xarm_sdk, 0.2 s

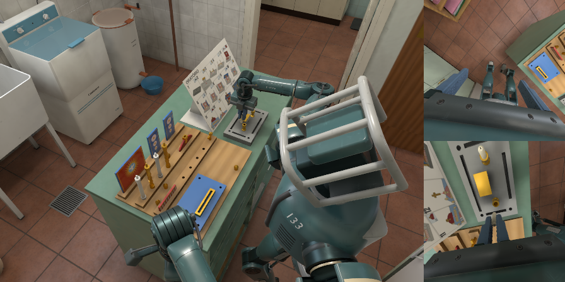R 145 -622 128, 0 0 -100, -86 52 0, 10. L 391 145 400, 0 0 -100, 0 -100 0, 110. Base. Camera 331 391 1108, -3 -66 -75, -100 5 -1
right.set_servo_cartesian([144.5, -622.5, 127.7, -179.8, 0.2, -121.2])
right.set_gripper_position(75)
left.set_servo_cartesian([390.8, 144.7, 400.4, 180.0, 0.0, 0.1])
left.set_gripper_position(850)
base.move(0.0, 0.0, 0.0)

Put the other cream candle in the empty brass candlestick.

right.set_servo_cartesian([133.1, -630.9, 123.7, -179.8, 0.0, -121.2])
right.set_gripper_position(0)
left.set_servo_cartesian([391.0, 144.7, 400.2, 180.0, -0.1, 0.1])
base.move(0.0, -0.1, 0.0)
